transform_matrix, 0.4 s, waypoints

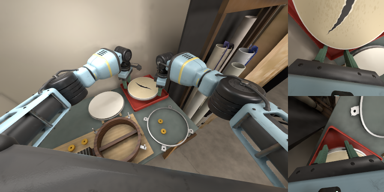R 625 -31 40, -1 0 -100, -99 16 1, 53. L 657 193 41, -1 1 -100, -99 15 1, 52. Base. Camera 165 11 501, 65 9 -75, 14 -99 0
right matrix: -0.158 -0.987 -0.009 0.625 -0.987 0.158 -0.004 -0.031 0.005 0.008 -1.000 0.040; gripper: 0.053
left matrix: -0.147 -0.989 -0.006 0.657 -0.989 0.147 0.013 0.193 -0.012 0.007 -1.000 0.041; gripper: 0.052
base: 0.000 0.000 0.000

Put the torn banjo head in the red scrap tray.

right matrix: -0.161 -0.987 0.000 0.627 -0.987 0.161 0.006 -0.027 -0.006 0.001 -1.000 0.006
left matrix: -0.162 -0.987 -0.003 0.658 -0.987 0.162 0.004 0.188 -0.003 0.004 -1.000 0.006
